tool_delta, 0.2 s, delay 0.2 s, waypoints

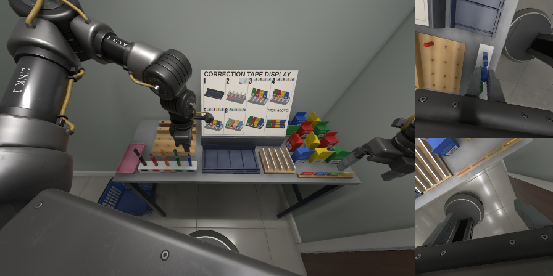R 478 387 198, 0 100 0, 96 0 -27, 110. L -77 426 321, 0 100 0, -1 0 -100, 13. Camera 597, 0 76 65, 100 0 0

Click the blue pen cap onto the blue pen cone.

R500500500 L501504502499500500487
